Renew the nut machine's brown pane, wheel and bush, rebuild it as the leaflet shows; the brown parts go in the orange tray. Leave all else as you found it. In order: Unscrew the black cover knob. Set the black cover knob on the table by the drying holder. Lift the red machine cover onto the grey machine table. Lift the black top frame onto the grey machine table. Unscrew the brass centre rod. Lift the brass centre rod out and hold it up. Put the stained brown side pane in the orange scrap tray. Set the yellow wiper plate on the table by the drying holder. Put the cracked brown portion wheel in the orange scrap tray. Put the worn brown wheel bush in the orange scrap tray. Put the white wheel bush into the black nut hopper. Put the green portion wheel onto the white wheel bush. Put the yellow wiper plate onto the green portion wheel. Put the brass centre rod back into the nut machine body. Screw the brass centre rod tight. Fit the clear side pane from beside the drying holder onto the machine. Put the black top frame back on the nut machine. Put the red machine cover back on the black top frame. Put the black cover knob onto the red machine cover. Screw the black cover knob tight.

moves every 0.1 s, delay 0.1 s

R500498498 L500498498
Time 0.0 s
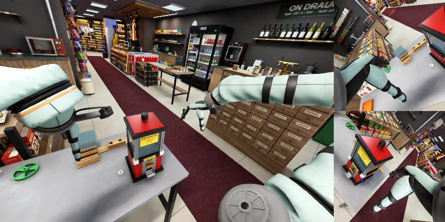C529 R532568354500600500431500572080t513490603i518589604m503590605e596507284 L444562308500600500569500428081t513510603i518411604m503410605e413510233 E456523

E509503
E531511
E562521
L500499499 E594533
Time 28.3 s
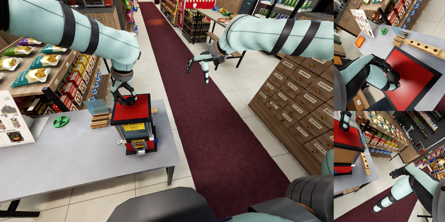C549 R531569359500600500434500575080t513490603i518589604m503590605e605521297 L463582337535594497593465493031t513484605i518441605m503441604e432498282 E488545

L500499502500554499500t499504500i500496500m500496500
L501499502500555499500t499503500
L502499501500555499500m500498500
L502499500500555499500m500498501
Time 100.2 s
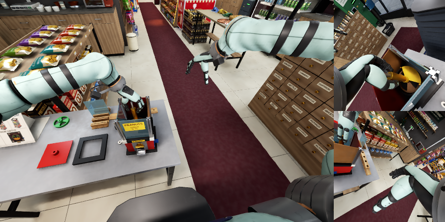C549 R531570359500600500434500575080t513490603i518589604m503590605e605521297 L464596337486599502402486513026t513481604i518442605m503442605e398547286 E488545

L500498497500555500500
L499498498501554500500
L499499498501550501500
L499499498500532502500
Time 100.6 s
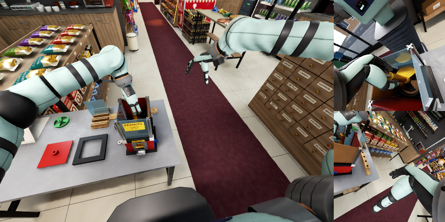C549 R531570359500600500434500575080t513490603i518589604m503590605e605521297 L464596337494599512443487581026t513481604i518442605m503442605e412550293 E488545

hold
hold
hold
L499498498500500500500
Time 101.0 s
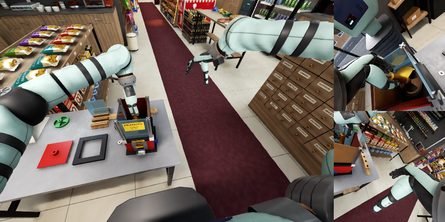C549 R531570359500600500434500575080t513490603i518589604m503590605e605521297 L464596337495599513459486590026t513481604i518442605m503442605e417549295 E488545

Lt499496500i500503500m500503500
Lt499494500i500505500m500505500
L499499499m500505500
Lt501500500i500505500m500505500
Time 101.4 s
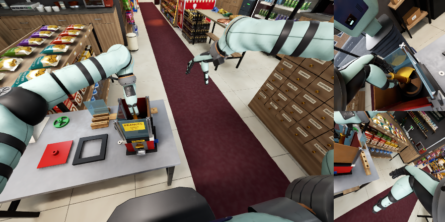C549 R531570359500600500434500575080t513490603i518589604m503590605e605521297 L464596336495599512459486590020t513478605i518445605m503445605e417549295 E488545

Lt500501500i500505500m500505500
Li500505500m500505500
Li499500500m500506500
Lt500495499i499503499m501501499
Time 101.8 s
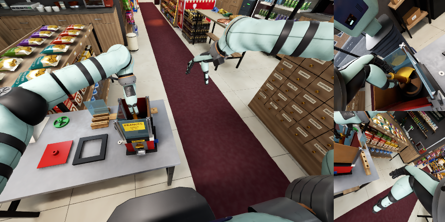C549 R531569359500600500434500575080t513490603i518589604m503590605e605521297 L464596336495599512459486590016t513479605i518449606m503450606e417549295 E488545

Lt501489498i499506498m501502498
Lt501489497i500507498
L499499499500496500500m500503498
L500498499501476500500
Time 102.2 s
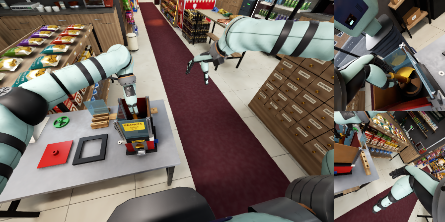C549 R531570359500600500434500575080t513490603i518589604m503590605e605521297 L464596337494599512459486590014t513476604i518449606m504450605e417549295 E488545

L500498499501454500500t500492498
L500498499500445500500t501490497i499508497m500504498e467500486
L499498500500444500500t501489497
L499498500500443499500t502488497i499509497m500505498
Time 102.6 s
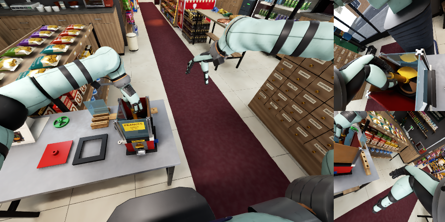C549 R531569359500600500434500575080t513490603i518589604m503590605e605521297 L464596337486599506412485544014t512476604i518450605m503450605e407549291 E488545

L499498501501443499500
L498498501501443499500t503488497
L498498500501443499500i499510496
L498499500500443499500
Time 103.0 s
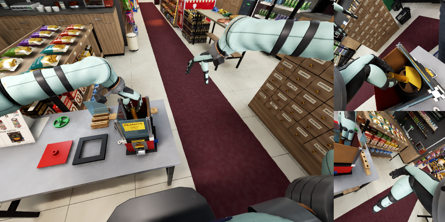C549 R531569359500600500434500575080t513490603i518589604m503590605e605521298 L464596337486599494409485461013t513475604i518449606m503450605e395545284 E488545

L497499500500443500500
L497498499500443500500
L497498498501443500500
Re499500501 L497498498501443500500e527473512
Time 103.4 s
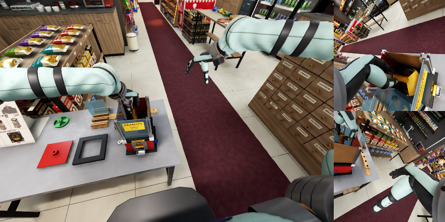C549 R531570359500600500434500575080t513490603i518589604m503590605e605521297 L464596337496599486471485405013t513475604i518449605m503450605e396533283 E488545

L497498498501444501500
L497498497500444501500
L497498497500443501500
L497498497500443501500t500489497
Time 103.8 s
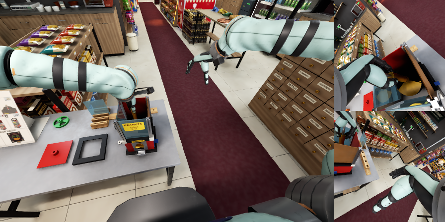C549 R531569359500600500434500575080t513490603i518589604m503590605e605520297 L464596337508599487553485417013t514475604i518449605m503451605e409522288 E488545

L497498496500447501500
L498498497500467501500
L499498497500489501500
hold
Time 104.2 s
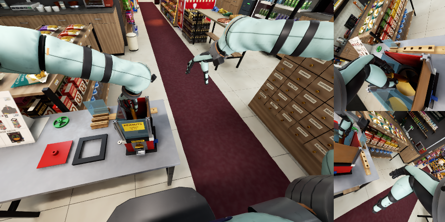C549 R530570359500600500434500575080t513490603i518589604m503590605e605520297 L463596337513599494592486463013t513475604i518449605m503451605e425515291 E488545

hold
L499498498500500500500
Lt499488496m501503499
hold
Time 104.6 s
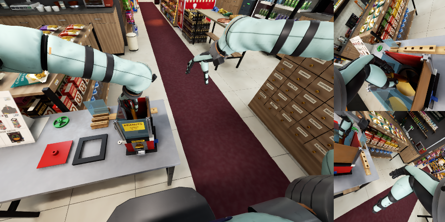C549 R531569359500600500434500575080t513490603i518589604m503590605e605520297 L464596337513599494592486464013t514476604i518449605m503451605e426515291 E488545

hold
L499498498500500500500
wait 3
Li499509497
L499498498500502500500t499494499i500504499m500501500
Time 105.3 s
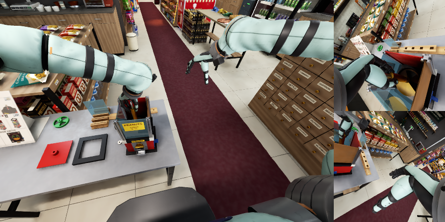C549 R531569359500600500434500575080t513490603i518589604m503590605e605520297 L464596337513599495593486465013t513476604i518449605m503451605e426515291 E488545

L499498498500504500500t500501500i500499500m500499500
L499498498500507500500
L499498498500512499500t500502500i500499500m500498500
L499499499500529499500t500502500i500498500m500498500
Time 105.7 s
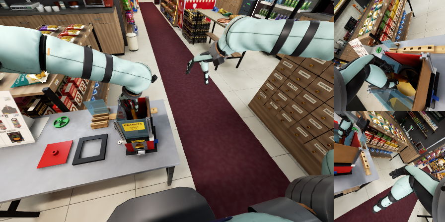C549 R531569359500600500434500575080t513490603i518589604m503590605e605520297 L464596337512599493590486458016t514478604i518447605m503450605e425515291 E488545

L500499499500547500500t500503500i500497500m500496500
L501499499500554500500i500494500m500493500
L501499499500555499500t499501500i499495500
L500499499500556499500i499498500
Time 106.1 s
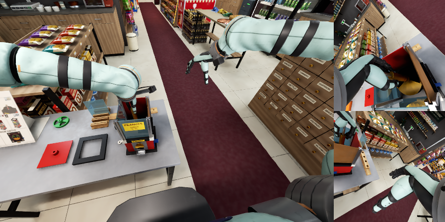C549 R531569359500600500434500575080t513490603i518589604m503590605e605520298 L464596337505599486542485410024t513480604i518443605m503444605e412520289 E488545

L500498499501556499500
L501498499500556499500
L501499499500556499500
L500499499500556498500
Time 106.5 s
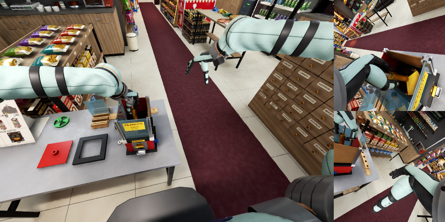C549 R531569359500600500434500575080t513490603i518589604m503590605e605520298 L464596337493599486459485410026t513480604i517442605m503442605e397531284 E488545

L500499498500555499500
L501499498500555499500
L501499498500555499500
L500499498500556499500
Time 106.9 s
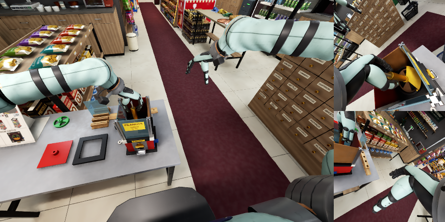C549 R531569359500600500434500575080t513490603i518589604m503590605e605520298 L464596337486599496406485471026t513480604i517442605m503442605e395542283 E488545

L500498497500556499500
L500499497499556500500
L500499497500556501500
L500498498500555501500
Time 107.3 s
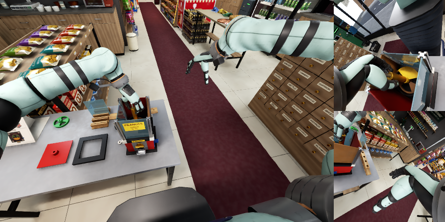C549 R531569359500600500434500575080t513490603i518589604m503590605e605520297 L464596337489599508416487553026t513480604i517442605m503442605e405549290 E488545

L499498498500551501500
L499498498500532501500
L499499498500511501500
L498499498501502501500
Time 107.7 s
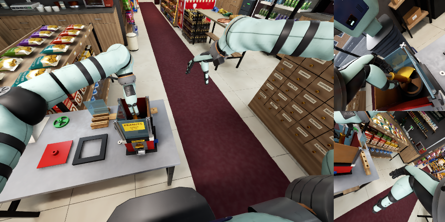C549 R531569359500600500434500575080t513490603i518589604m503590605e605520297 L464596336496599512460487591026t513480604i517442605m503442605e417549295 E488545

hold
hold
Lt500496500i500503500m500503500
Lt500494500i500506500m500505500
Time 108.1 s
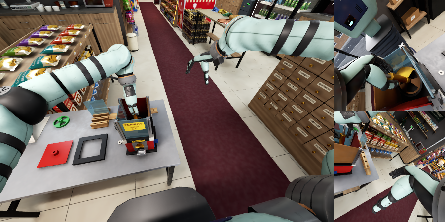C549 R531569359500600500434500575080t513490603i518589604m503590605e605520297 L464596336495599513461486591026t513480604i517442605m503442605e418549295 E488545

Lm500505500
Lt500500499i500506500m500505500
Lt500501500i500506500m500505500
Li500501500m500505500
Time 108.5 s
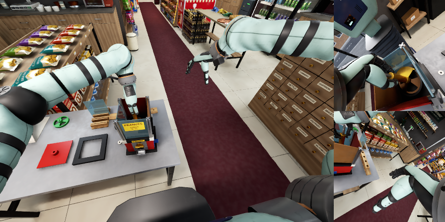C549 R531569359500600500434500575080t513490603i518589604m503590605e605520297 L464596336495599513461486591017t513477604i517448606m503448605e417548295 E488545

Lm500505500
Lt500498500i500504499m500501500
Lt501493498i500507498m500501499
Lt501488497i500510497m500502498
L499498499500496500500m500503498
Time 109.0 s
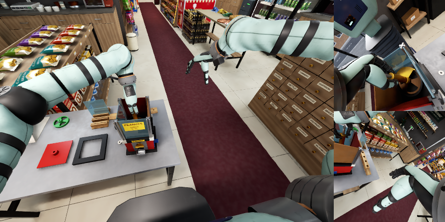C549 R531569359500600500434500575080t513490603i518589604m503590605e605520297 L464596336495599513461486591015t513477604i518450606m503451606e417548295 E488545

L499498499500476500500
L500498500500455500500t501491498e475500491
L500498500500445500500t502489497i499509497m501504499
L499498500500443500500t502488497i499510497
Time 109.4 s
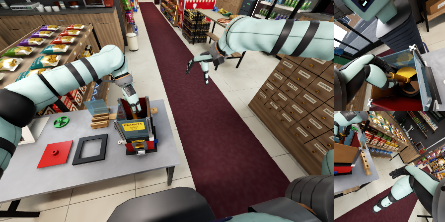C549 R531569359500600500434500575080t513490603i518589604m503590605e605520297 L464596337489599509424486564014t512476604i518450606m503451605e411548293 E488545

L499498501501443500500t503487496i499511496m501505498
L498499501501443499500
L497499500501443499500
L497498500500443499500
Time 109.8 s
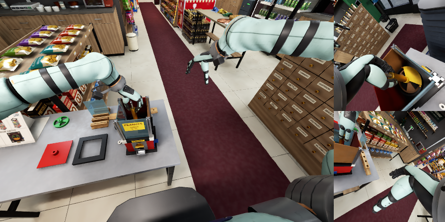C549 R531569359500600500434500575080t513490603i518589604m503590605e605520297 L464596337485599498403485483013t512476604i519450606m504450605e398546286 E488545

L497498500500443499500
L497498499501444500500
L497498498501443500500
L497498498500443500500
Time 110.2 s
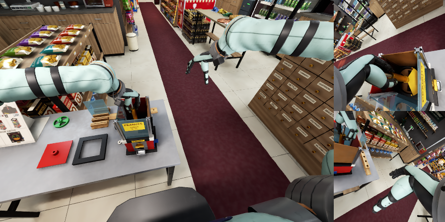C549 R531569359500600500434500575080t513490603i518589604m503590605e605520297 L464596337492599487450485415013t513476604i519449606m504450605e394535282 E488545

L497498498500443500500
L497498497501443500500e534474513
L498498497501443501500
L498498497500443501500
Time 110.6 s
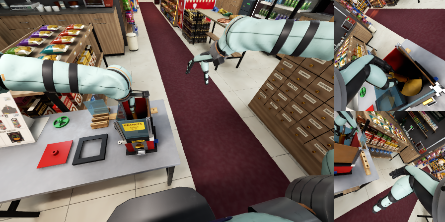C549 R531569359500600500434500575080t513490603i518589604m503590605e605520297 L464596337505599487532485407013t513476604i519450606m504451605e405524286 E488545

L498498497500443501500
L498498497500447501500
L499498497500467501500
L500498497500489501500
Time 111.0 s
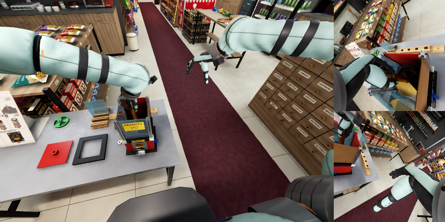C549 R531569359500600500434500575080t513490603i518589604m503590605e605520297 L463596337513599494589486458013t513476604i519450606m504451605e423515291 E488545

L499498498500498500500
Lt503487497i498512496
Lt503490498i498509497m500503499
L500498498500501500500t501496499i500503499m500501499
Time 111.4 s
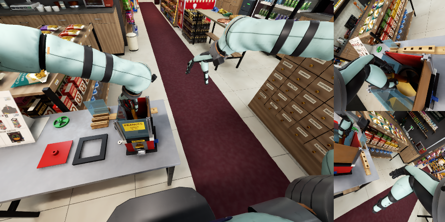C549 R531569359500600500434500575080t513490603i518589604m503590605e605520297 L464596337513599495591486462013t513477604i519450606m504451605e426514291 E488545

L500498498500502500500t499500500i501499500m500499500
L500498498500505500500t499501500i501499500m500498500
L500499498500511500500t499502500i500499500m500498500
L500499499500529500500t500503500i500498500m500497500
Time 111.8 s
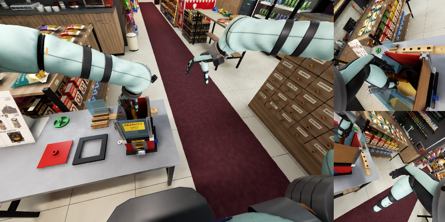C549 R531569359500600500434500575080t513490603i518589604m503590605e605520297 L464595337512599494589486456017t513478605i519447606m504449605e425514291 E488545

L500499500500546499500t500505500i500494499m500493500
L500499500500553499500t500502500i499493499m500493500
L499499499500554500500t499500500i499495499
L500499499500554499500t500499500i499498500
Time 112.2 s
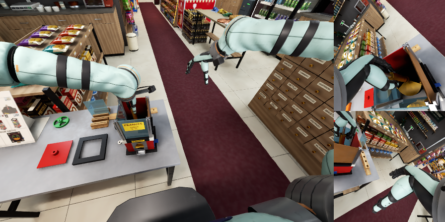C549 R531569359500600500434500575080t513490603i518589604m503590605e605520298 L464595337505599487541486410027t513481605i519441605m504443605e412520289 E488545

L501499499500554499500i499501500
L500499499500555499500
L500499498500555499500
L501499498500554499500
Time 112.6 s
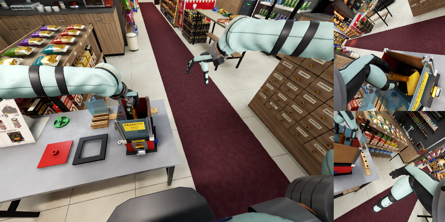C549 R531569359500600500434500575080t513490603i518589604m503590605e605520298 L464596337493599486460485410026t513480604i518441605m504441605e397531284 E488545

L501499499500554499500
L500499498500555499500
L500498498500554499500
L501499497499554499500
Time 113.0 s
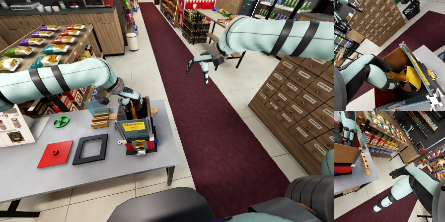C549 R531569359500600500434500575080t513490603i518589604m503590605e605520298 L464596337486599496406485469026t513480604i518442605m504441605e395541283 E488545

L501499497499555500500
L500499497500555500500
L500499497500555500500
L499498497500555501500
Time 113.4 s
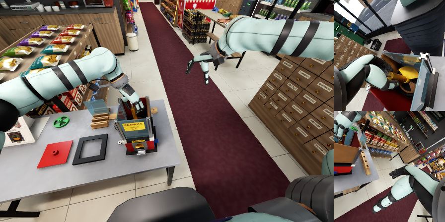C549 R531569359500600500434500575080t513490603i518589604m503590605e605520297 L464596337488599507414486549026t513480604i518442605m504441605e404548289 E488545

L499498498500551501500
L499498498500531501500
L500499498500510501500
L499499498
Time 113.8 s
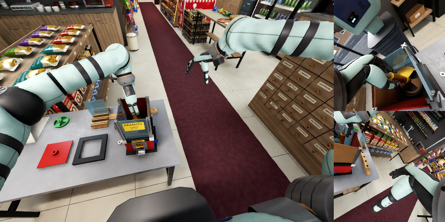C549 R531570359500600500434500575080t513490603i518589604m503590605e605520297 L464595337495599513456486589026t513480604i518442605m504441605e416548294 E488545

L498499498500500501500
Lt500497500i500503500m500503500
L500498499t500495500i500505500m500505500
Lt500495500i500505500m500505500
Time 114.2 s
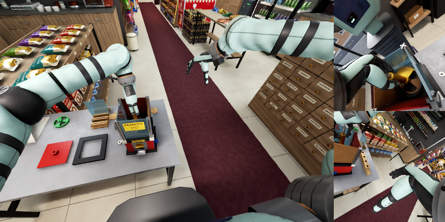C549 R531569359500600500434500575080t513490603i518589604m503590605e605520297 L464596337494599513456486589023t513479605i518443605m504443605e417548295 E488545

Lt500495500i500505500m500505500
Lt500501500i500505500m500505500
Li500501500m500505500
Lm500505500
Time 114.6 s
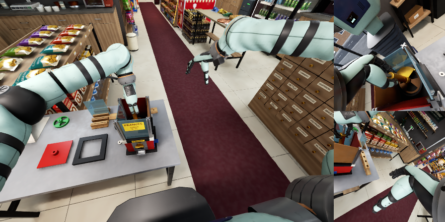C549 R531569359500600500434500575080t513490603i518589604m503590605e605520297 L464595337494599513456486589016t513477605i518448606m504449605e417548295 E488545

Lt500494499i500504499m500500499
Lt501489498i500507498m500502498
Lt501488497i500508498
L499499498500496500500m500504499
L499499498500477500500
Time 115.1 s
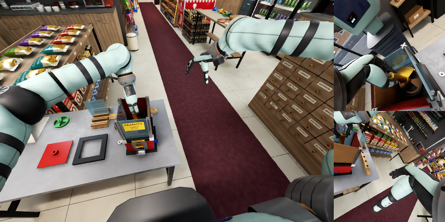C549 R531569359500600500434500575080t513490603i518589604m503590605e605520297 L464595337494599512456486589014t513475605i518448606m503450605e417548295 E488545

L500499499500456500500e474500490
L499499500500446500500t502488497i499508497
L499499500500444500500t502487496i499509497m500504498
L499499500501444500500t503486496
